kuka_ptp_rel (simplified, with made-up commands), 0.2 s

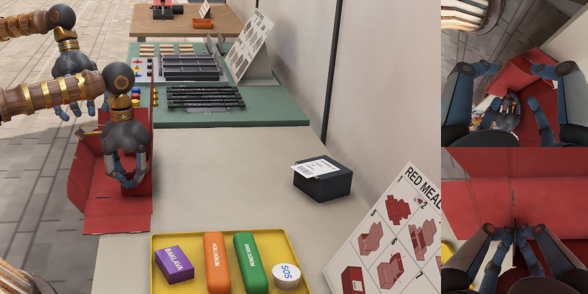R joints -8 0 -6 98 -1 -95 -29, 540 -129 49, 6 0 -100, 73 68 4, 2, tips 0 -11 176, 11 2 176, 1 11 175, -10 -2 175. L joints -46 -29 30 129 31 -83 -78, 409 133 153, 20 -39 -90, 23 91 -34, 100, tips 0 59 179, 60 0 179, 0 -60 179, -60 0 179. Torso joints 562. Base. Camera 584 -1379 705, 14 90 -41, 99 -14 3

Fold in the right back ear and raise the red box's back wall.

R: PTP_REL {A1 0.01, A2 0.01, A3 0.01, A4 -0.05, A5 0.01, A6 0.04, A7 -0.01}
R: GRIP(0.0)
L: PTP_REL {A1 0.28, A2 -4.63, A3 5.39, A4 -1.55, A5 12.05, A6 4.82, A7 -15.46}
